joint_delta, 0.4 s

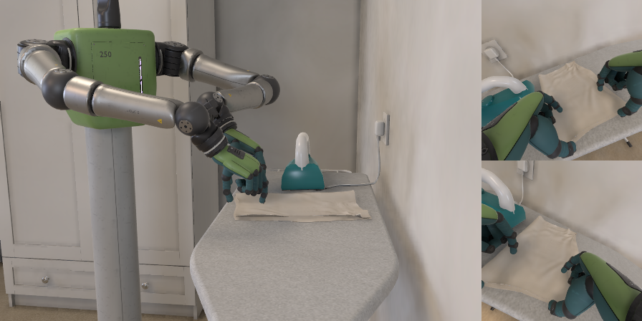R joints 78 13 -90 47 106 -46 -12, 701 2 922, -18 19 -97, 75 66 -1, 39, tips 15 10 124, 15 84 125, 6 44 74, -10 41 66, -21 39 60. L joints 71 28 -87 99 33 -88 124, 602 83 933, 22 -26 -94, -71 -70 3, 42, tips 15 -7 125, 15 -84 126, 6 -44 75, -10 -40 66, -21 -39 59. Camera 1581 -724 1219, -76 62 -18, 63 78 -1

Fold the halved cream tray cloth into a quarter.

Rt500500500i500500500m500500500r500500500l501500500 L490502496506486503510490t500492500i500509500m500500497r500500498l500500499
